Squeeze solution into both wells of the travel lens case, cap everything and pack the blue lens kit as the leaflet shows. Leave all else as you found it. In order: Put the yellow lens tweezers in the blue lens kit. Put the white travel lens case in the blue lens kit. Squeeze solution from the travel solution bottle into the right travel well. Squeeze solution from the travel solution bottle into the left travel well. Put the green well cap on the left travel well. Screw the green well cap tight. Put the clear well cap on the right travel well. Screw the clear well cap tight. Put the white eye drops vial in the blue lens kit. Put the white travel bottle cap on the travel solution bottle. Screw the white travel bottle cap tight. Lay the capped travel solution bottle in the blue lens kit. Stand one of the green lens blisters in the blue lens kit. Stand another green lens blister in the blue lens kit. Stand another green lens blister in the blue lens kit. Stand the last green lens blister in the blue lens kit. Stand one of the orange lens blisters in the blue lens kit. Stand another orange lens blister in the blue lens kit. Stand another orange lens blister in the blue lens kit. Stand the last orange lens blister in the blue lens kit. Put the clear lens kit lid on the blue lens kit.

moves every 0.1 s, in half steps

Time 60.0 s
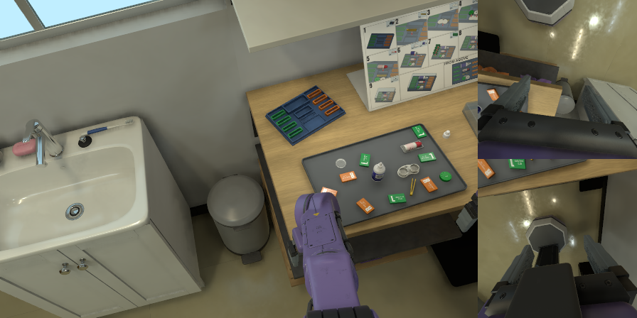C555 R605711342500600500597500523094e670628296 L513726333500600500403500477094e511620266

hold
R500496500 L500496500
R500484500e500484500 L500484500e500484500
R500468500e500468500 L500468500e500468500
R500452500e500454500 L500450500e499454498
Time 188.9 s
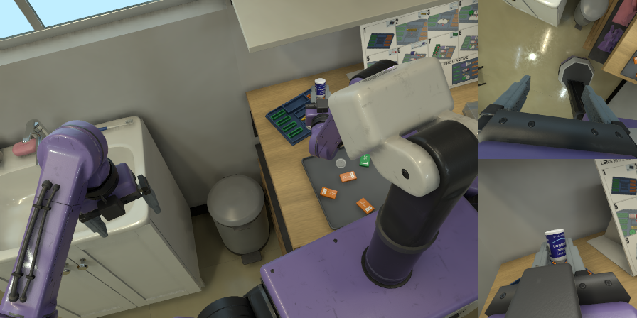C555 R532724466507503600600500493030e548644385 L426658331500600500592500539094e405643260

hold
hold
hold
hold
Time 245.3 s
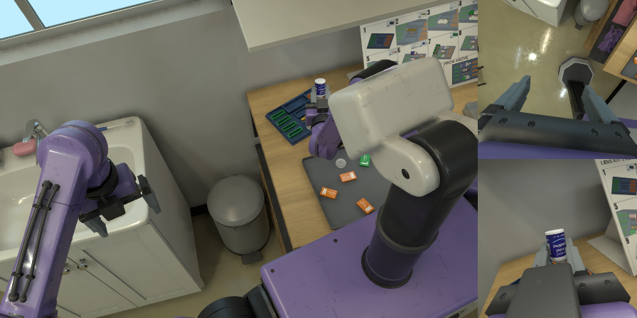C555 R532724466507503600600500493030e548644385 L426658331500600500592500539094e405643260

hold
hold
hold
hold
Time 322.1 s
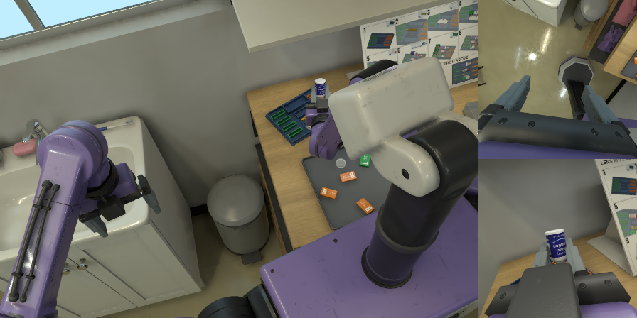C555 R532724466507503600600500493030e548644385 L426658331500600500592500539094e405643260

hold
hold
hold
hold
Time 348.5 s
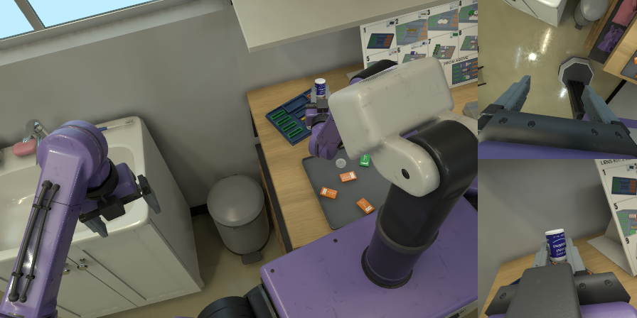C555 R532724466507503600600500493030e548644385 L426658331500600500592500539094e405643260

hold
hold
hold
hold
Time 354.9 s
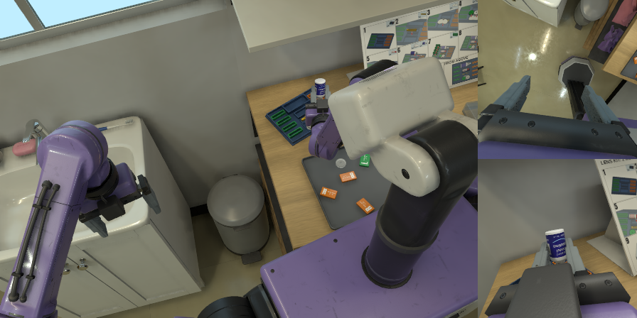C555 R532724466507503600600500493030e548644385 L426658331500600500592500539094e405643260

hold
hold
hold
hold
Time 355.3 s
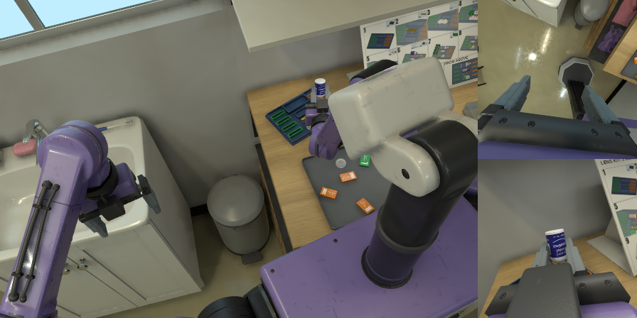C555 R532724466507503600600500493030e548644385 L426658331500600500592500539094e405643260

hold
hold
hold
hold
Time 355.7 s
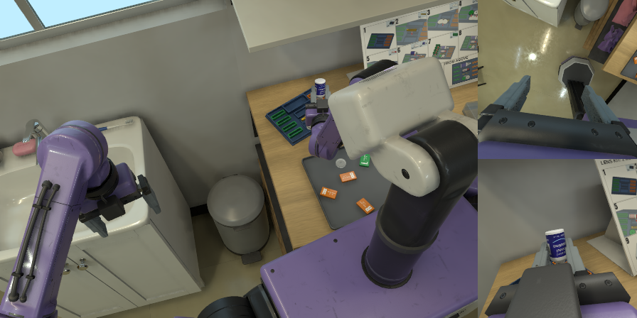C555 R532724466507503600600500493030e548644385 L426658331500600500592500539094e405643260

hold
hold
hold
hold
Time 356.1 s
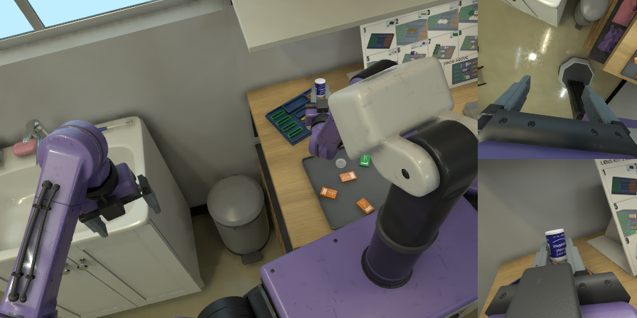C555 R532724466507503600600500493030e548644385 L426658331500600500592500539094e405643260

hold
hold
hold
hold
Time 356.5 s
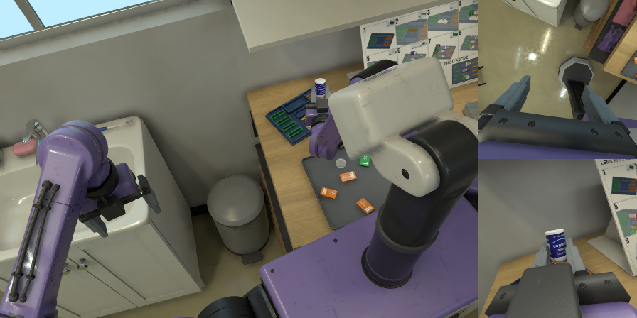C555 R532724466507503600600500493030e548644385 L426658331500600500592500539094e405643260

hold
hold
hold
hold
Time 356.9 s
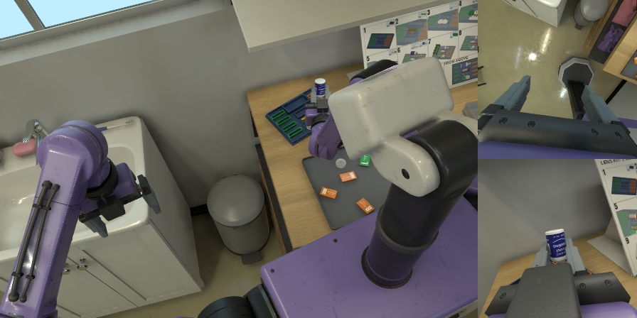C555 R532724466507503600600500493030e548644385 L426658331500600500592500539094e405643260

hold
hold
hold
hold
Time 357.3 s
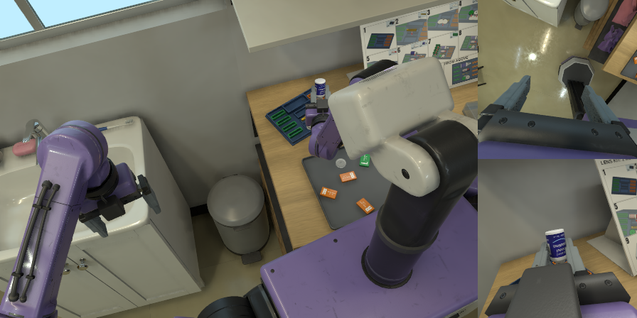C555 R532724466507503600600500493030e548644385 L426658331500600500592500539094e405643260

hold
hold
hold
hold
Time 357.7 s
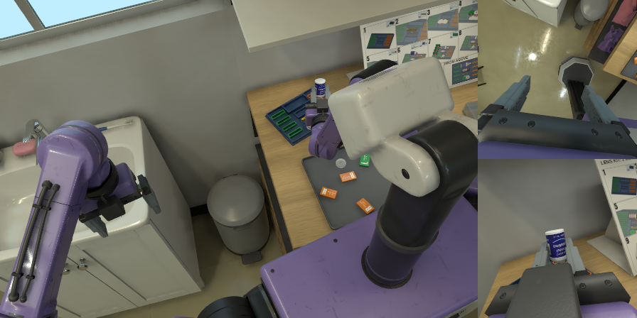C555 R532724466507503600600500493030e548644385 L426658331500600500592500539094e405643260

hold
hold
hold
hold
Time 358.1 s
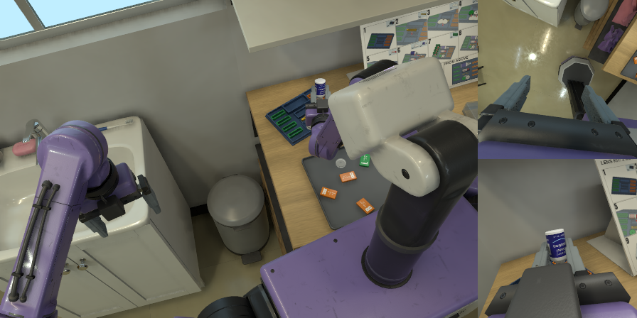C555 R532724466507503600600500493030e548644385 L426658331500600500592500539094e405643260

hold
hold
hold
hold
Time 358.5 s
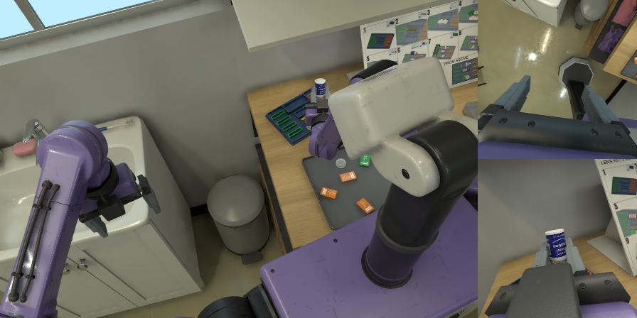C555 R532724466507503600600500493030e548644385 L426658331500600500592500539094e405643260

hold
hold
hold
hold
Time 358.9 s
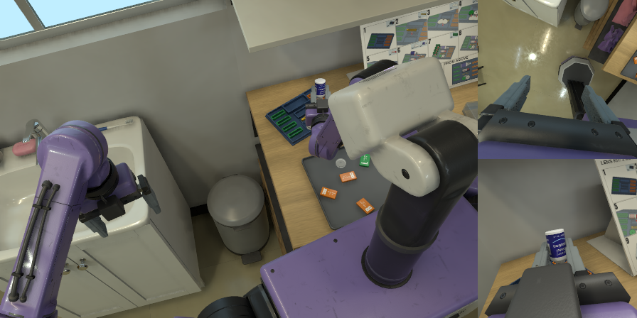C555 R532724466507503600600500493030e548644385 L426658331500600500592500539094e405643260

hold
hold
hold
hold
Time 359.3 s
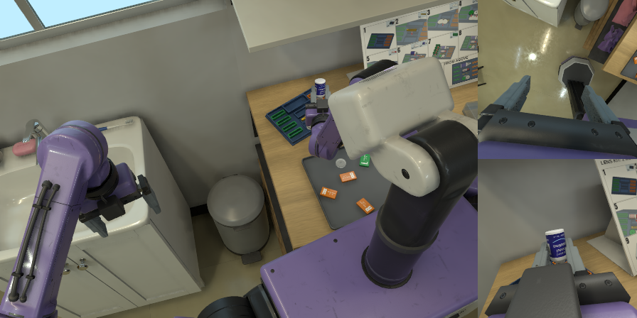C555 R532724466507503600600500493030e548644385 L426658331500600500592500539094e405643260

hold
hold
hold
hold
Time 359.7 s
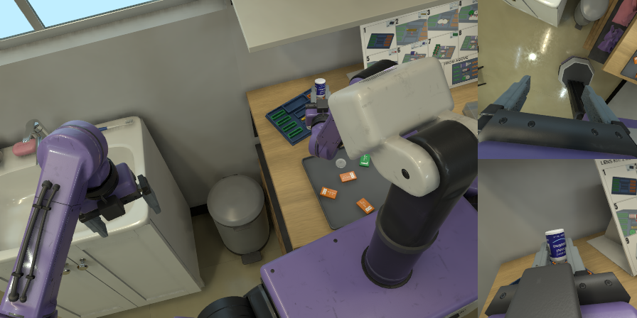C555 R532724466507503600600500493030e548644385 L426658331500600500592500539094e405643260

hold
hold
hold
hold
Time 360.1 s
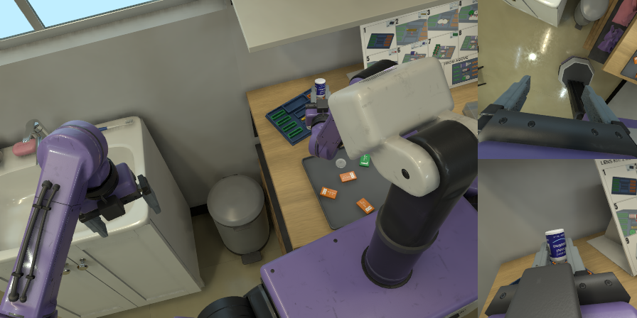C555 R532724466507503600600500493030e548644385 L426658331500600500592500539094e405643260

hold
hold
hold
hold
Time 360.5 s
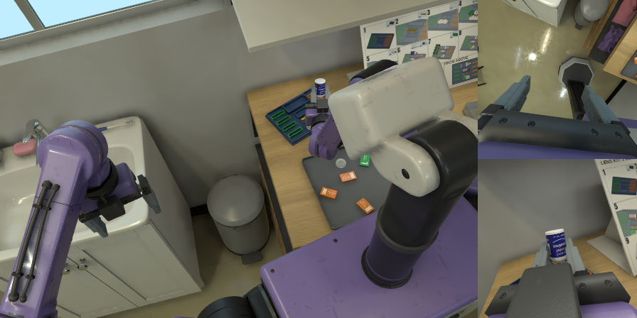C555 R532724466507503600600500493030e548644385 L426658331500600500592500539094e405643260

hold
hold
hold
hold
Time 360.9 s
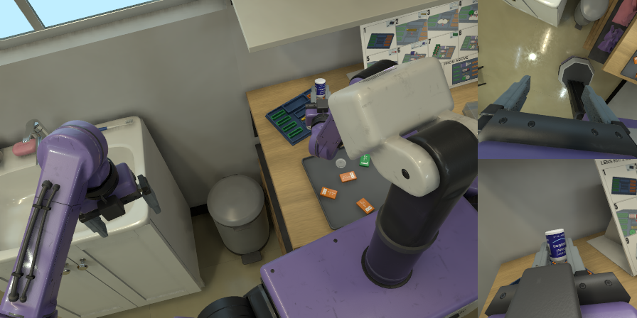C555 R532724466507503600600500493030e548644385 L426658331500600500592500539094e405643260

hold
hold
hold
hold
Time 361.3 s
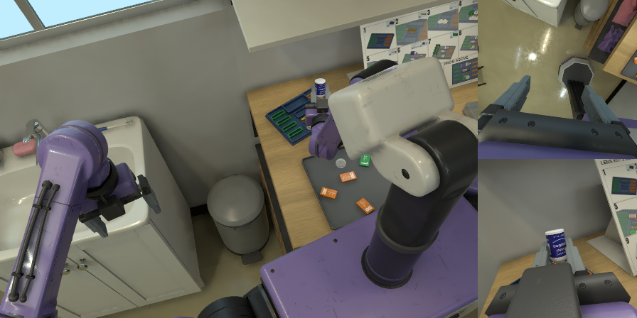C555 R532724466507503600600500493030e548644385 L426658331500600500592500539094e405643260

hold
hold
hold
hold
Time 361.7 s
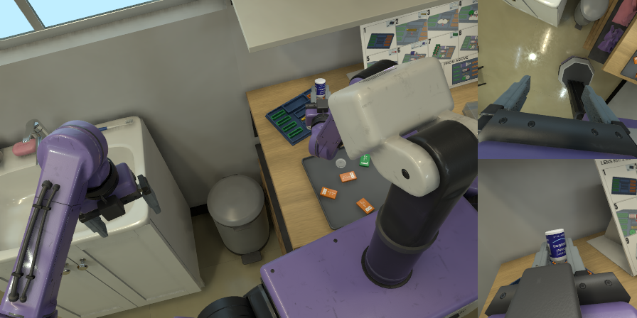C555 R532724466507503600600500493030e548644385 L426658331500600500592500539094e405643260

hold
hold
hold
hold
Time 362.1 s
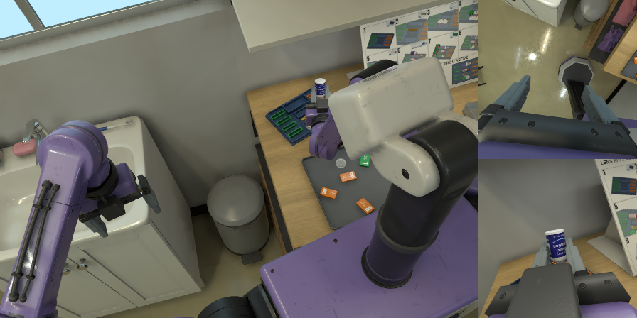C555 R532724466507503600600500493030e548644385 L426658331500600500592500539094e405643260

hold
hold
hold
hold
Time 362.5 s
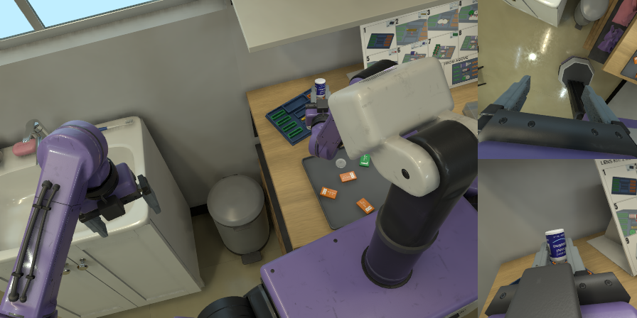C555 R532724466507503600600500493030e548644385 L426658331500600500592500539094e405643260

hold
hold
hold
hold
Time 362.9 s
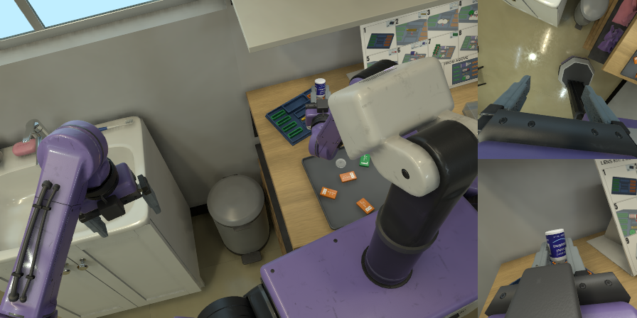C555 R532724466507503600600500493030e548644385 L426658331500600500592500539094e405643260

hold
hold
hold
hold
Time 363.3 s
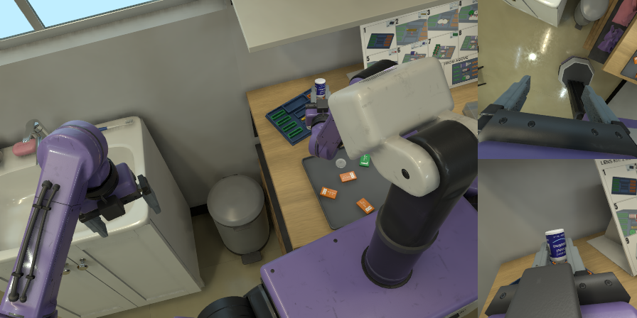C555 R532724466507503600600500493030e548644385 L426658331500600500592500539094e405643260

hold
hold
hold
hold
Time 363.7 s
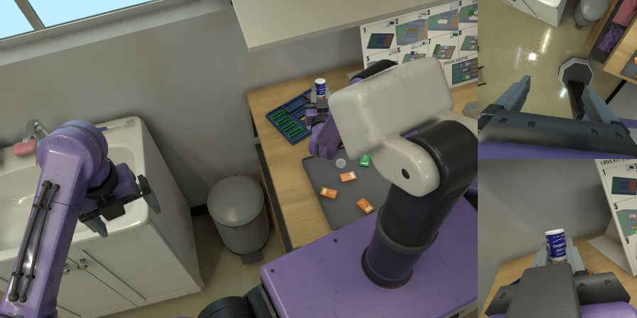C555 R532724466507503600600500493030e548644385 L426658331500600500592500539094e405643260

hold
hold
hold
hold
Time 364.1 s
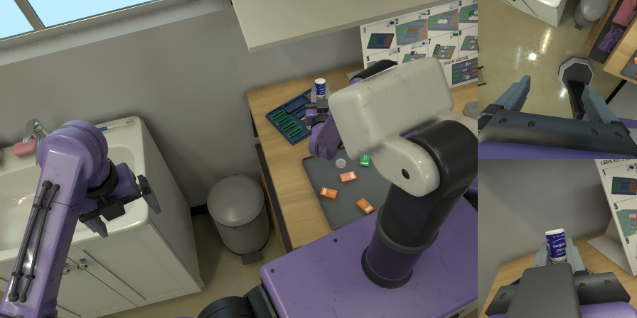C555 R532724466507503600600500493030e548644385 L426658331500600500592500539094e405643260

hold
hold
hold
hold
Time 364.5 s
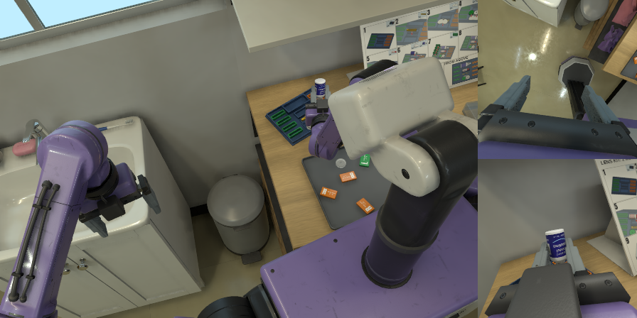C555 R532724466507503600600500493030e548644385 L426658331500600500592500539094e405643260

hold
hold
hold
hold
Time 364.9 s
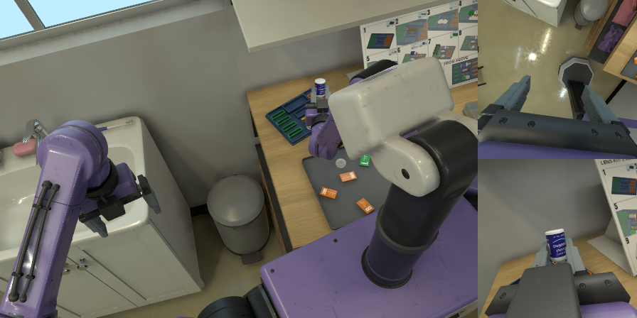C555 R532724466507503600600500493030e548644385 L426658331500600500592500539094e405643260

hold
hold
hold
hold
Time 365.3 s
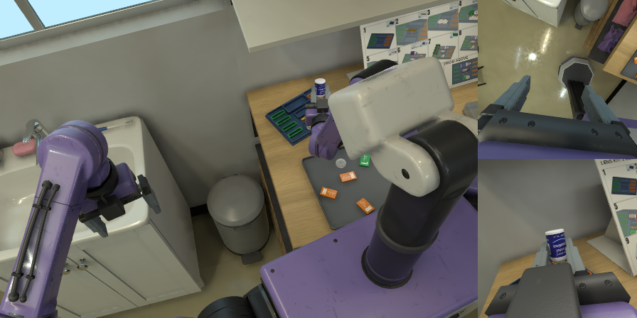C555 R532724466507503600600500493030e548644385 L426658331500600500592500539094e405643260

hold
hold
hold
hold
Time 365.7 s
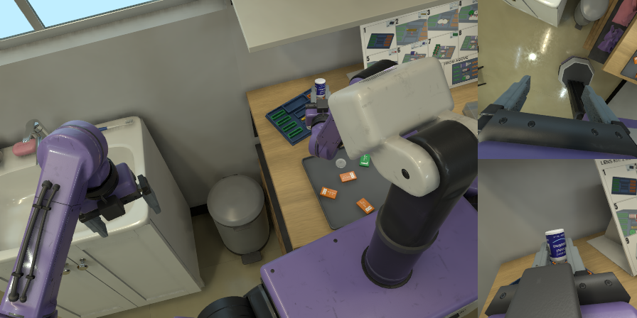C555 R532724466507503600600500493030e548644385 L426658331500600500592500539094e405643260

hold
hold
hold
hold
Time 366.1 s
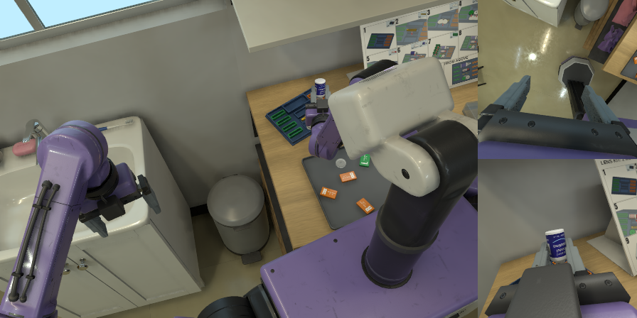C555 R532724466507503600600500493030e548644385 L426658331500600500592500539094e405643260

hold
hold
hold
hold
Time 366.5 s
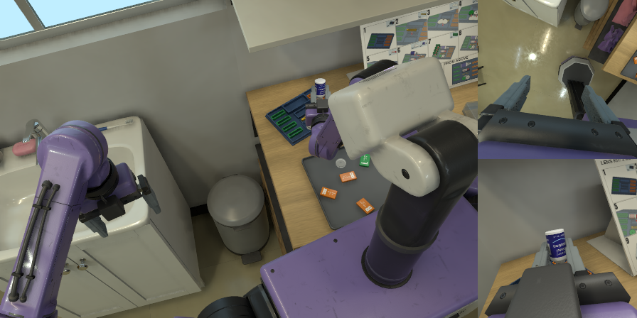C555 R532724466507503600600500493030e548644385 L426658331500600500592500539094e405643260

hold
hold
hold
hold
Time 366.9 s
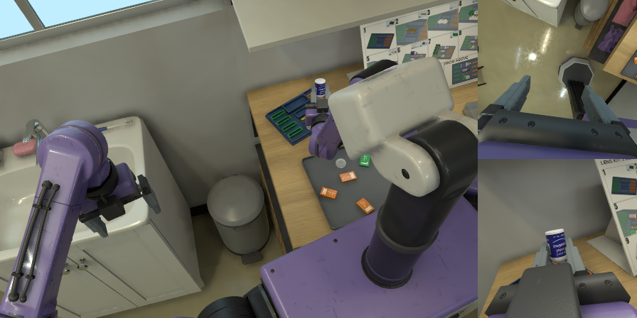C555 R532724466507503600600500493030e548644385 L426658331500600500592500539094e405643260

hold
hold
hold
hold
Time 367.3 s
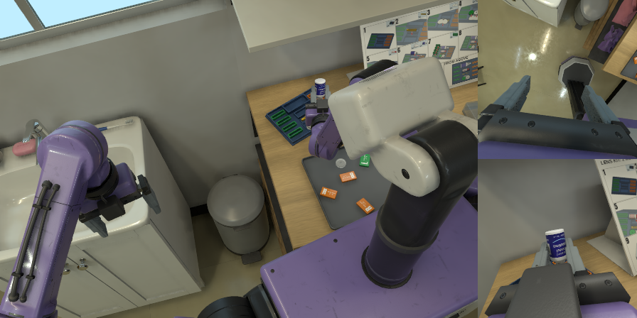C555 R532724466507503600600500493030e548644385 L426658331500600500592500539094e405643260

hold
hold
hold
hold
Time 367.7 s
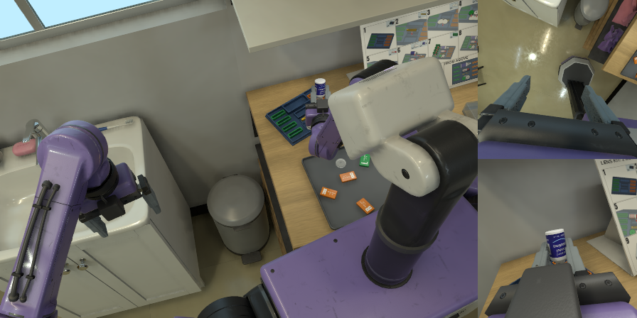C555 R532724466507503600600500493030e548644385 L426658331500600500592500539094e405643260

hold
hold
hold
hold
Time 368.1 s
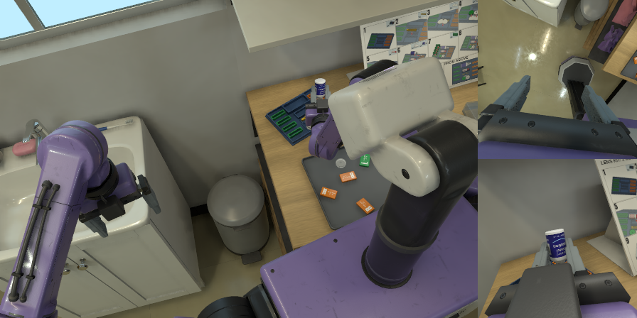C555 R532724466507503600600500493030e548644385 L426658331500600500592500539094e405643260

hold
hold
hold
hold
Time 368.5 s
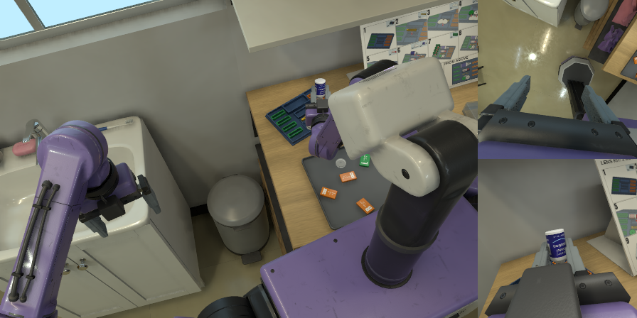C555 R532724466507503600600500493030e548644385 L426658331500600500592500539094e405643260

hold
hold
hold
hold
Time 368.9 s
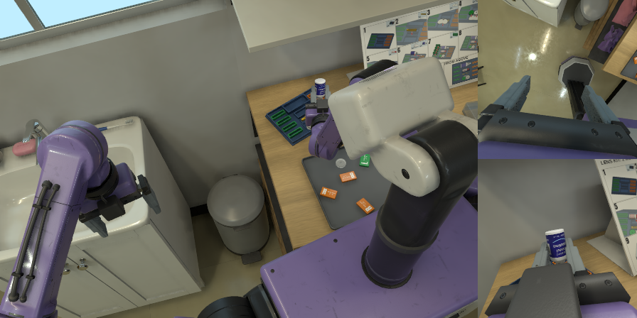C555 R532724466507503600600500493030e548644385 L426658331500600500592500539094e405643260

hold
hold
hold
hold
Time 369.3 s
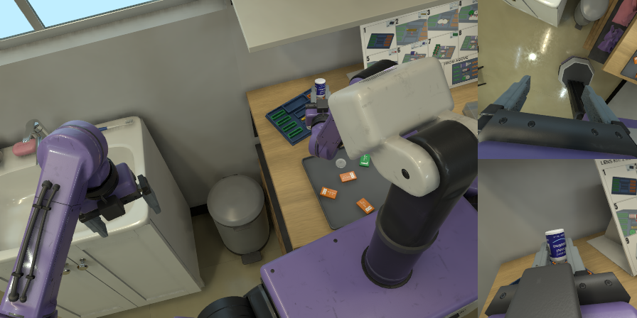C555 R532724466507503600600500493030e548644385 L426658331500600500592500539094e405643260

hold
hold
hold
hold
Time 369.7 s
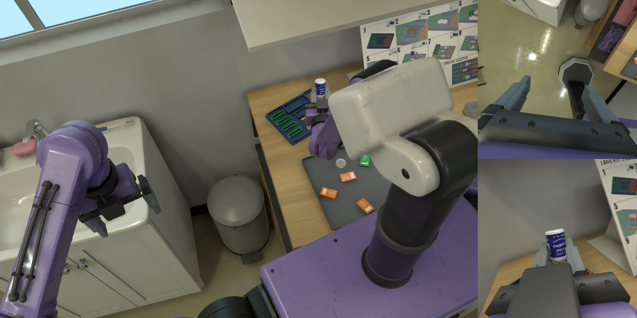C555 R532724466507503600600500493030e548644385 L426658331500600500592500539094e405643260

hold
hold
hold
hold
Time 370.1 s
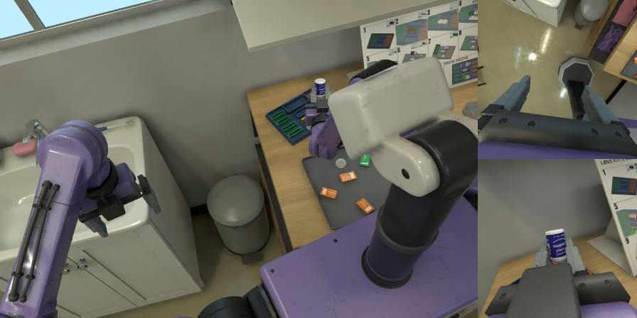C555 R532724466507503600600500493030e548644385 L426658331500600500592500539094e405643260

hold
hold
hold
hold
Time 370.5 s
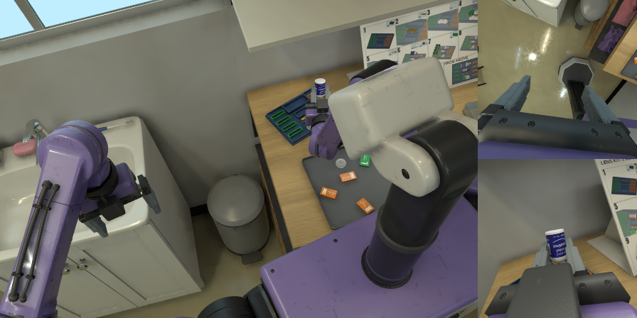C555 R532724466507503600600500493030e548644385 L426658331500600500592500539094e405643260

hold
hold
hold
hold
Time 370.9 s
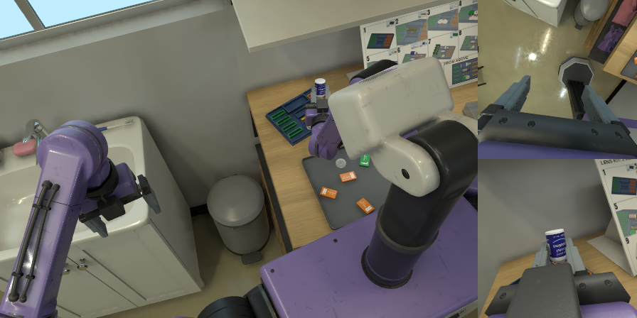C555 R532724466507503600600500493030e548644385 L426658331500600500592500539094e405643260

hold
hold
hold
hold
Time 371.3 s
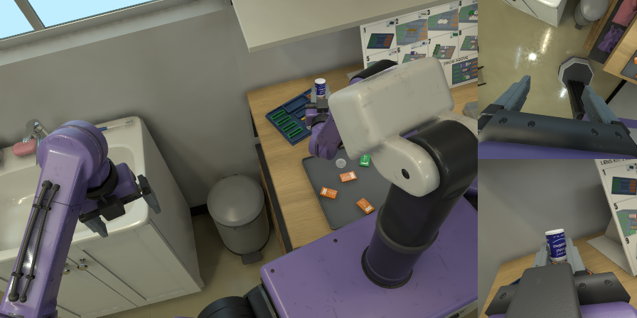C555 R532724466507503600600500493030e548644385 L426658331500600500592500539094e405643260

hold
hold
hold
hold
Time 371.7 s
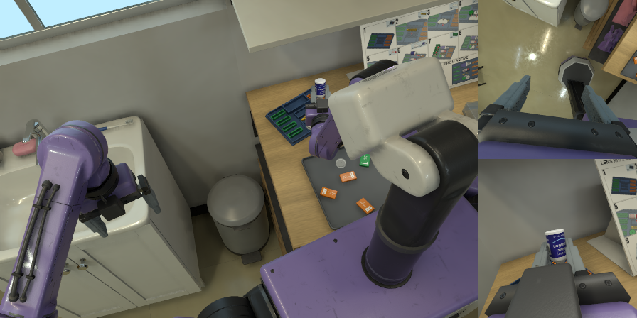C555 R532724466507503600600500493030e548644385 L426658331500600500592500539094e405643260

hold
hold
hold
hold
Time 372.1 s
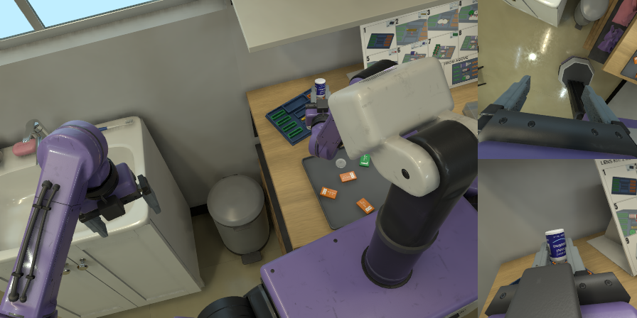C555 R532724466507503600600500493030e548644385 L426658331500600500592500539094e405643260

hold
hold
hold
hold
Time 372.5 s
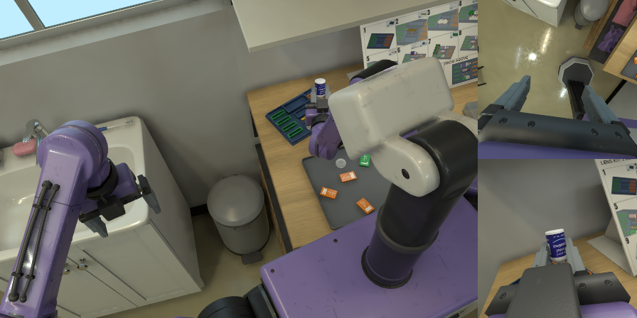C555 R532724466507503600600500493030e548644385 L426658331500600500592500539094e405643260

hold
hold
hold
hold
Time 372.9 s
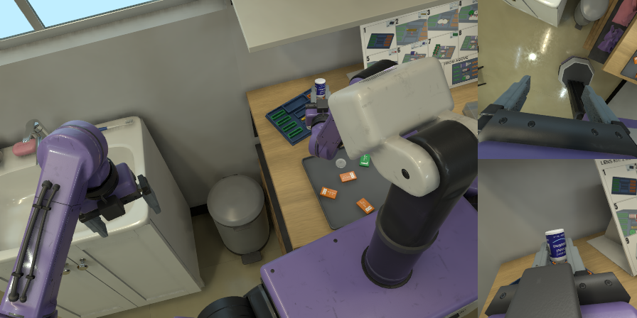C555 R532724466507503600600500493030e548644385 L426658331500600500592500539094e405643260

hold
hold
hold
hold
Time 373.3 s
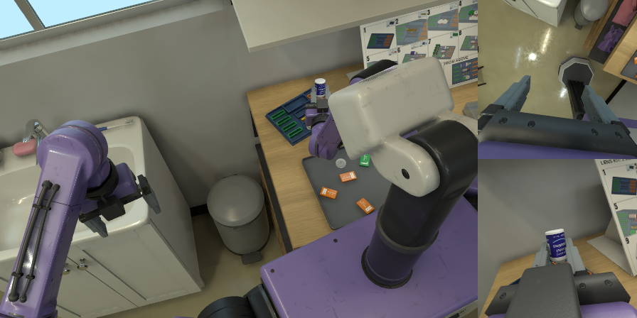C555 R532724466507503600600500493030e548644385 L426658331500600500592500539094e405643260

hold
hold
hold
hold
